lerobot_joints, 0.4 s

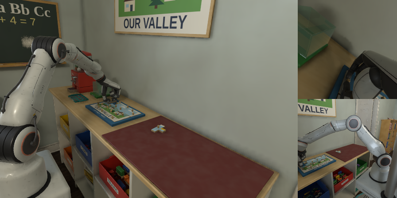R joints -42 35 79 -51 47 52, 664 448 15, 3 0 -100, 100 4 3, 1, tips 25 50 155, 26 81 156, 9 63 95, -14 59 84, -30 58 76. Torso joints 355. Base. Camera 50 -639 479, 63 70 -33, 75 -65 5
{"j1.pos": -42.2, "j2.pos": 35.4, "j3.pos": 79.4, "j4.pos": -50.6, "j5.pos": 47.0, "j6.pos": 52.1, "grip.pos": 0, "thumb_x.pos": 24.8, "thumb_y.pos": 50.2, "thumb_z.pos": 154.8, "index_x.pos": 26.0, "index_y.pos": 81.4, "index_z.pos": 156.3, "middle_x.pos": 9.4, "middle_y.pos": 62.9, "middle_z.pos": 94.8, "ring_x.pos": -14.2, "ring_y.pos": 59.3, "ring_z.pos": 84.4, "little_x.pos": -30.3, "little_y.pos": 57.8, "little_z.pos": 76.3, "t1.pos": 355.1, "forward.pos": 0.0, "left.pos": 0.0, "turn_left.pos": 0.0}

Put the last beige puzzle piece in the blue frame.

{"j1.pos": -42.2, "j2.pos": 34.6, "j3.pos": 78.5, "j4.pos": -49.8, "j5.pos": 48.6, "j6.pos": 50.1, "grip.pos": 6, "thumb_x.pos": 24.7, "thumb_y.pos": 45.5, "thumb_z.pos": 154.7, "index_x.pos": 25.0, "index_y.pos": 87.3, "index_z.pos": 156.2, "middle_x.pos": 9.4, "middle_y.pos": 61.9, "middle_z.pos": 101.8, "ring_x.pos": -14.2, "ring_y.pos": 59.3, "ring_z.pos": 87.4, "little_x.pos": -30.3, "little_y.pos": 55.8, "little_z.pos": 81.3, "t1.pos": 355.1, "forward.pos": -0.1, "left.pos": 0.0, "turn_left.pos": 0.0}
